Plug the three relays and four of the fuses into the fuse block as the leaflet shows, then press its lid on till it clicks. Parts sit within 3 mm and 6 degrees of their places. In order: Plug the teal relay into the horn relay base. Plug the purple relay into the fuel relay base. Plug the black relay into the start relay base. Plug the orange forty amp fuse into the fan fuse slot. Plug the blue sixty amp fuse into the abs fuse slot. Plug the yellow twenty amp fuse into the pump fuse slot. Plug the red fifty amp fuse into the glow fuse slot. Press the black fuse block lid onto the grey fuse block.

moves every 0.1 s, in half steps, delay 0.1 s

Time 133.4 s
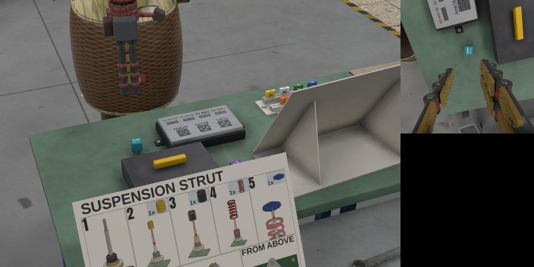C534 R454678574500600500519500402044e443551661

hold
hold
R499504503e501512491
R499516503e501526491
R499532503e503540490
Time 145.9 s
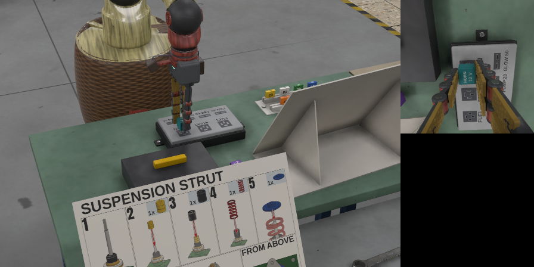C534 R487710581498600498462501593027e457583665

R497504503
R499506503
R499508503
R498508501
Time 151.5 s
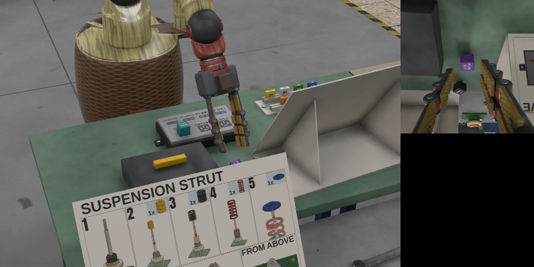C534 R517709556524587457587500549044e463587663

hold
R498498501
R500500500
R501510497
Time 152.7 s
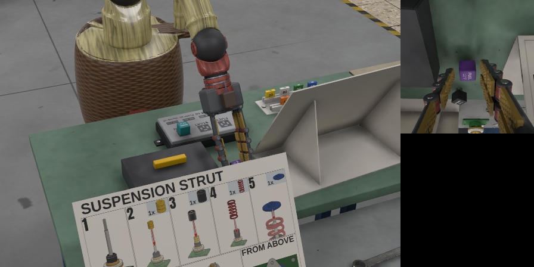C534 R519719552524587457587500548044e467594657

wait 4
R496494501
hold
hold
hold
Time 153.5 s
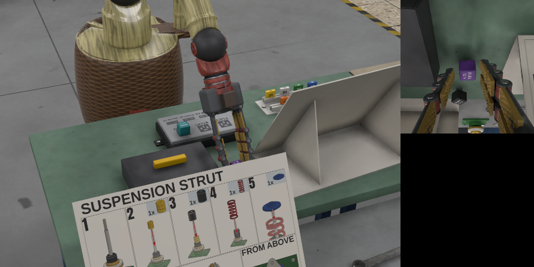C534 R519719552524587457587500548044e467594657

R499496503500500500460
R499496503500500500460
R498496501500500500460
hold
R498496501500500500460
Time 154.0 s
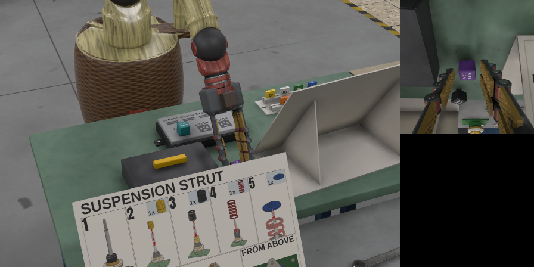C534 R519719552524587457587500549040e467594657

hold
hold
hold
hold
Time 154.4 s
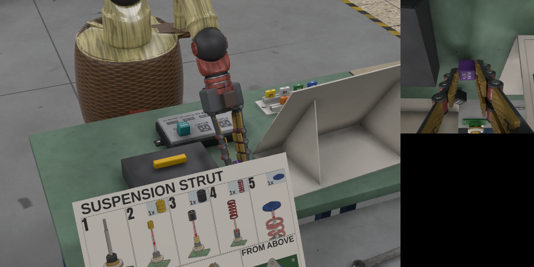C534 R519719552523587457587500549027e467594657

hold
hold
R497488503
R497474503
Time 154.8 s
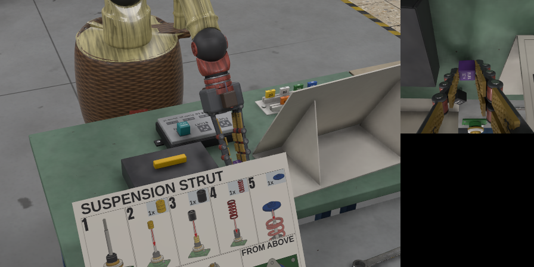C534 R519719552523587457587500549027e467594657

R497444503
R498418505502506499500
R497404516505518496500
R497410529509530495500
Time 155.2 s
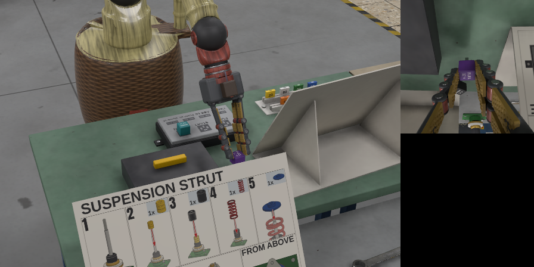C534 R519709552523587457588500547027e465589661

R497438539509540488500
R498466547510548481500
R495490553510552473500
R495494553510552467500
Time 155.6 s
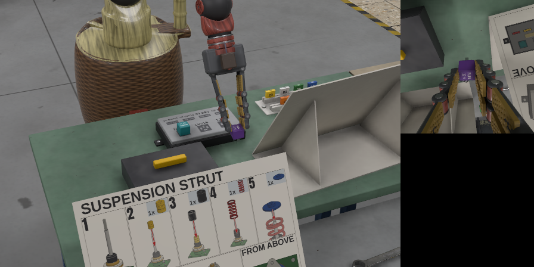C534 R519696560519588457597490522027e463582670

R495496553511552466500
R495496553514552468500
R495496553516552473500
R495496553518554479500
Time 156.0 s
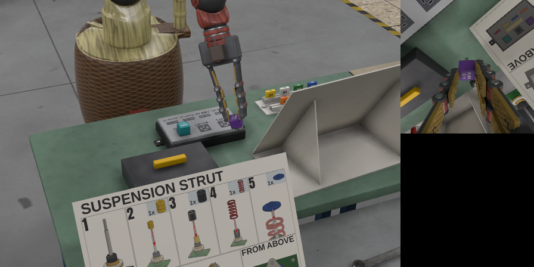C534 R518696570523587456593467484027e460578678

R495496553521556493500
R495498553521558505500
R493500551522562520500
R491498552520564531500
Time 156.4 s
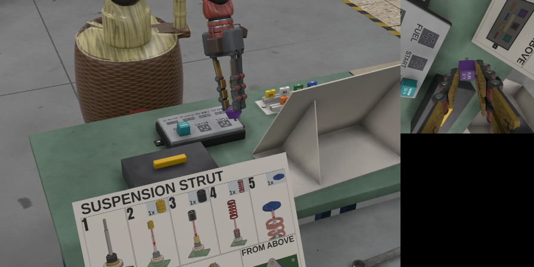C534 R517696581513591460576465446027e461576683

R492494549517564543500
R491494546513560548500
R493504534508546546500
R493516522504530537500
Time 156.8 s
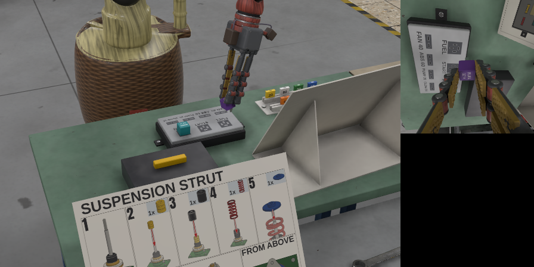C534 R516696591474593474550490414027e473582679

R494534513504514522500
R494548506
R495542504
R496526501
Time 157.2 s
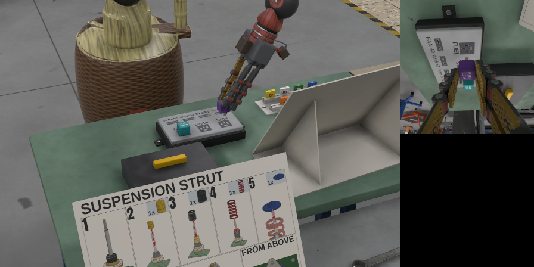C534 R515703593454587481538500408027e483590673

hold
hold
hold
hold
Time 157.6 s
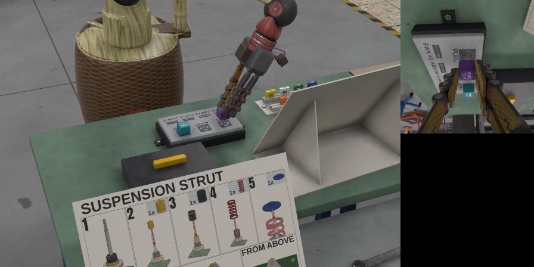C534 R515707593455587481539500408027e484591672

R501498502
R503502503
R505504502499502498500
R505504502
R501502502
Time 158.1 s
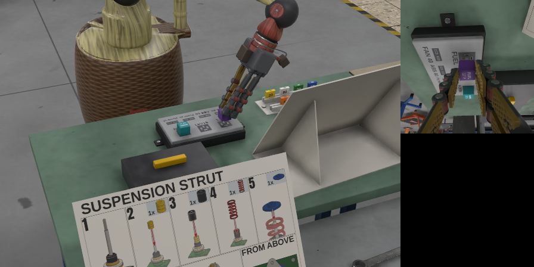C534 R516708594455587481538499407027e485591671

R499502503
R497504503
R499506503
R498508501
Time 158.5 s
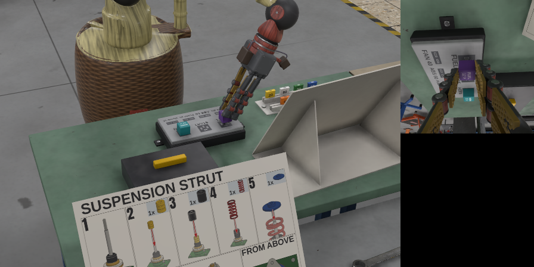C534 R516709594455587481538499407027e485592671

R498510501
R499512503
R499514503
R499516503
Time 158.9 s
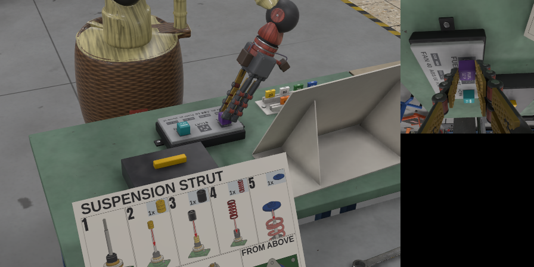C534 R516710594454587481538499407027e486593670

R498518501
R498522501
R498522501
R498496501500500500500
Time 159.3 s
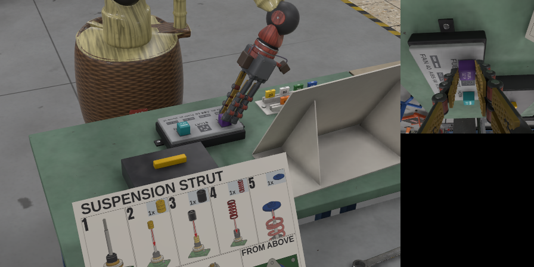C534 R516712594454587481538500407027e487594670

R498496501499500498500
hold
hold
hold
hold
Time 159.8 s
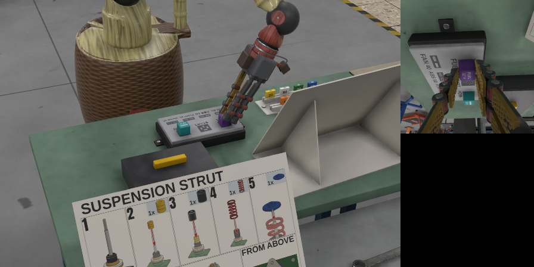C534 R516712594454587481538500407027e487594670

R499496503
R499494503
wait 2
R499494503501500497517
hold
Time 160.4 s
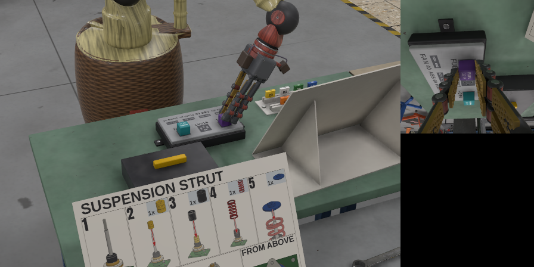C534 R516712594454587481538499407027e486593670

hold
hold
hold
hold
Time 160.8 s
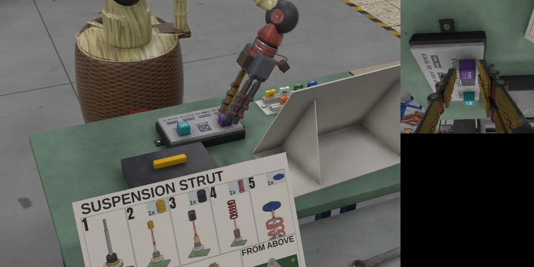C534 R517711594455587481538500407040e486593670

R498492501
R498480501
R498464501499500498500
R497448499497498492500
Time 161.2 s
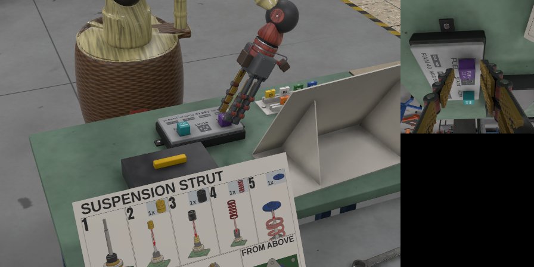C534 R517710594455587481538500407044e486593671

R500450487492500477500
R501468468487502456500
R502488444483504438500
R504498422477508428500
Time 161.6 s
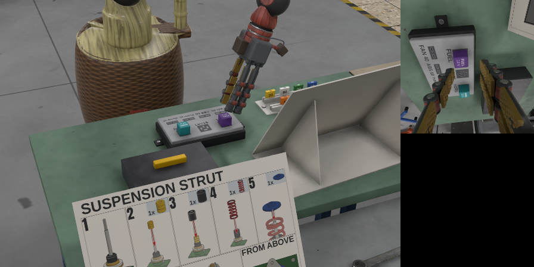C534 R517702591469592477537489408044e477586675

R505498407475512428500
R506496402474514437500
R503494401476518451500
R502494404484520465500
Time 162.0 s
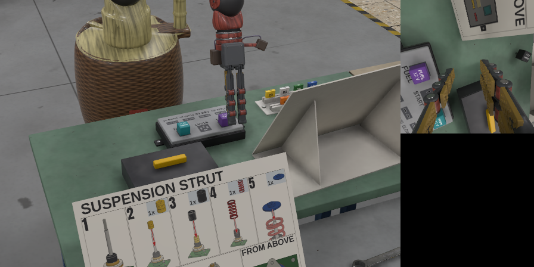C534 R519702573512592463519461410044e464582675

R500496403492520477500
R500498403504520486500
R500498404514520491500
R501498406524520489500
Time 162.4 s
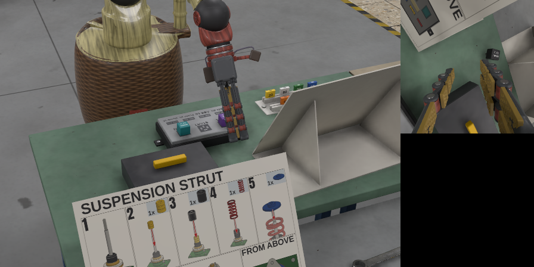C534 R520701553522587456498455411044e464587664

R502498408532518482500
R501496413537514472500
R501496425537510466500
R501498442532506465500
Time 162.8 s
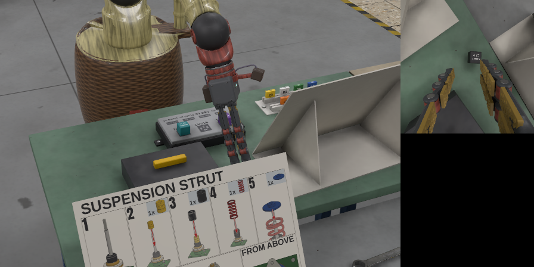C534 R521702534528592473483478404044e465602645

R502506463524502472500
R501522485513500483500
R502532499
R499528503
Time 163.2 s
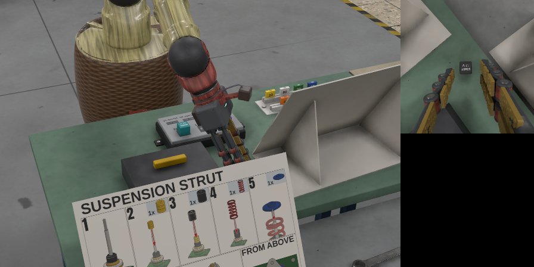C534 R521704525543590490479500402044e462617631

R496516501
hold
hold
hold
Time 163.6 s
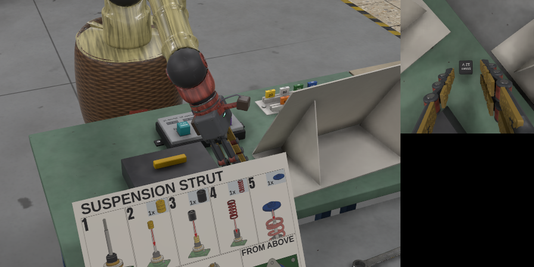C534 R521709525544589490478500402044e462619630

hold
R505502502500502500500
R513512502
R516532503502502499500
R511544502500502500500
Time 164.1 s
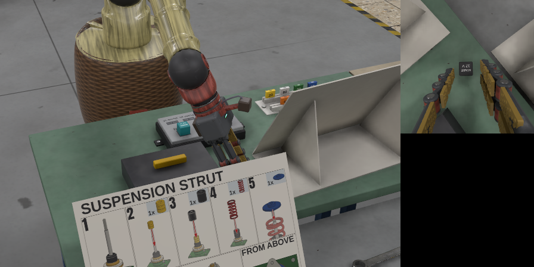C534 R523710525544589490478500403044e463619630

R505540502500502500500
R501520502
hold
hold
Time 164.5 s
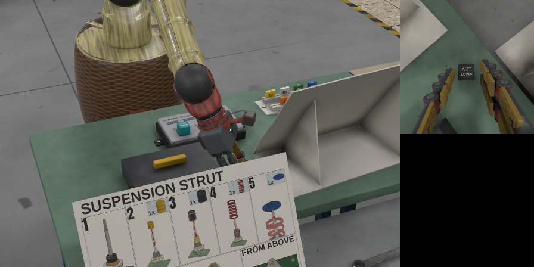C534 R525718525544589490476500403044e465623628

hold
hold
R499498503500500500460
R499498503500500500460
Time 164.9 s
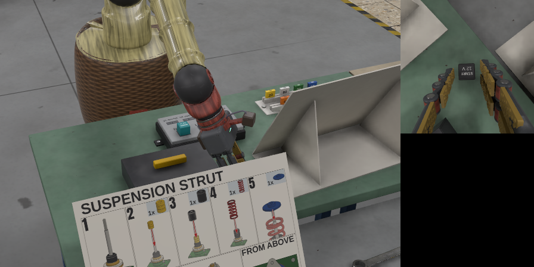C534 R525718525544589489476500403044e465623628

R497496503500500500460
hold
R496496501500500500460
hold
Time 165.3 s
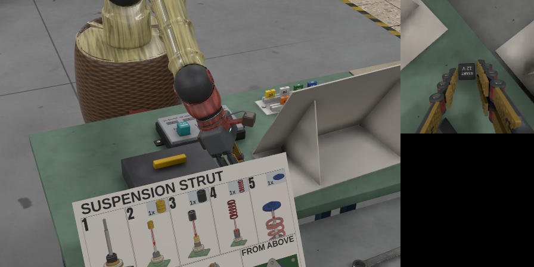C534 R525718525544589490476500403028e465623628

hold
hold
hold
hold
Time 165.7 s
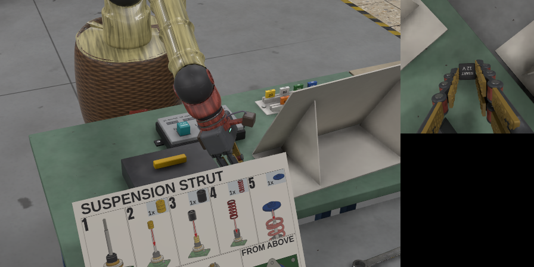C534 R525718525544589490476500403027e465623628

R499496503
R499488503
R499474503
R497440503494500502500
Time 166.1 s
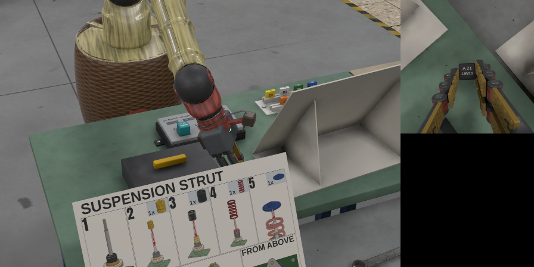C534 R525718525544589490476500403027e465623628

R494412506489496506500
R491398518478488516500
R487410528469480526500
R484440538459472534500
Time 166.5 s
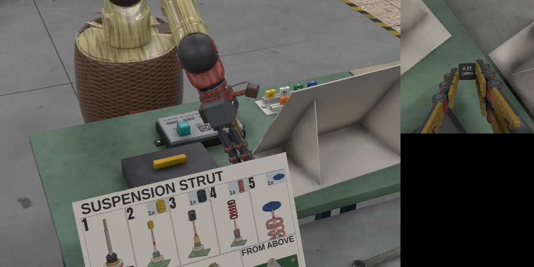C534 R524702527538591482482488402027e464613634

R480470545453466536500
R479490548453462536500
R479494548456460532500
R479496550466458531500
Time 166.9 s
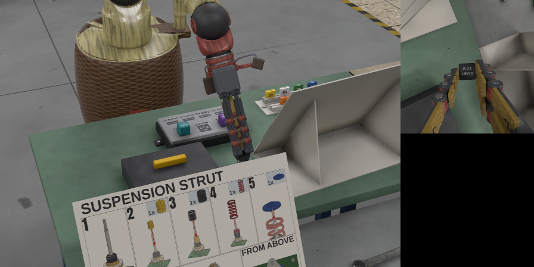C534 R520695535524588459511456411027e465596652

R479498550478456527500
R479498550488456526500
R481498549492456524500
R482498551492456524500
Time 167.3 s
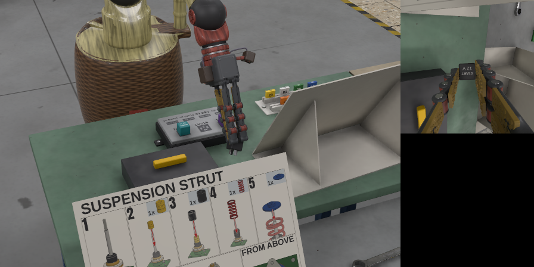C534 R516696545522585452546448428027e463588662

R482496551492456524500
R480496552494456525500
R480498552499456526500
R479498550507454525500
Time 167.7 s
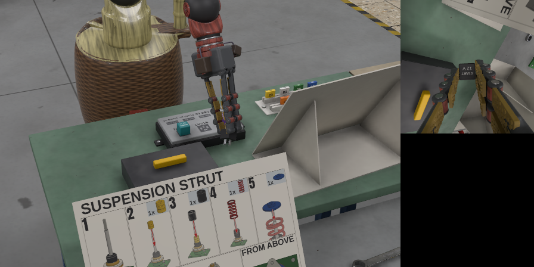C534 R513696555521586454574455450027e460584669

R481496549516452526500
R479496550526452527500
R480498552533450529500
R481498553542450528500
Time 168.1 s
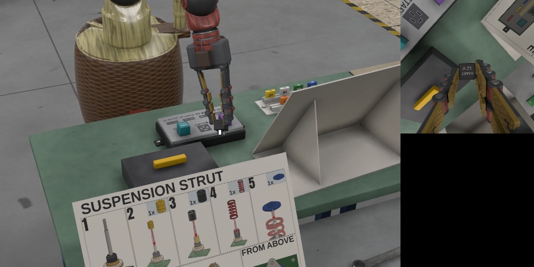C534 R509696566517594471594476476027e459582671

R481496553547448526500
R481496553553448524500
R478496552555448523500
R480496552554450521500
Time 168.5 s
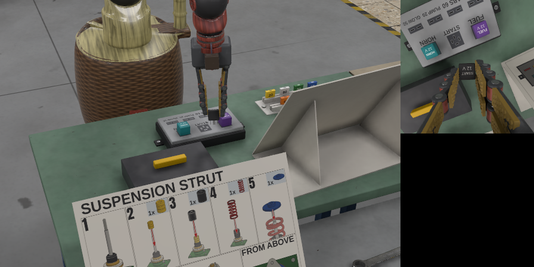C534 R505696576502600507600497508027e462586662

R481496547552454516500
R485504537543468513500
R489514523531480508500
R494534513517492505500
